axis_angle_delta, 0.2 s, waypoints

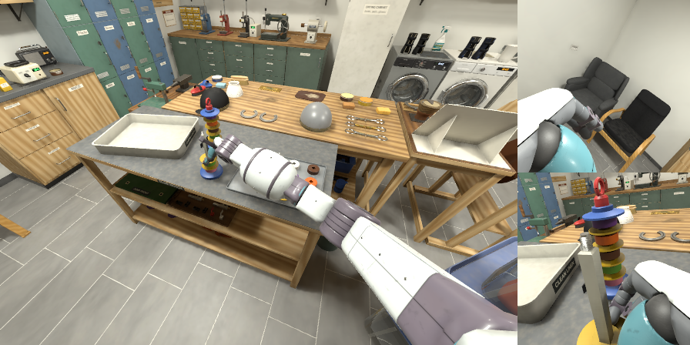R 860 207 104, 14 62 -77, 98 -20 2, 17, tips 25 31 133, 25 84 136, 9 55 82. L 498 492 619, 70 49 -52, 57 -82 0, 119, tips 21 14 152, 30 -130 154, 6 -130 154. Base. Head -2 45. Camera 158 -3 688, 71 -3 -70, -4 -100 0

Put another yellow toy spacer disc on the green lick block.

right position: -0.1 -0.4 0.5; gripper: 1.9; thumb: 0.0 -0.2 0.0; index: 0.0 0.1 -0.1; middle: 0.0 0.0 0.0
left position: 0.0 0.0 0.0; rotation: 0.30 0.43 0.85 0.1
base: 0.0 0.0 0.0
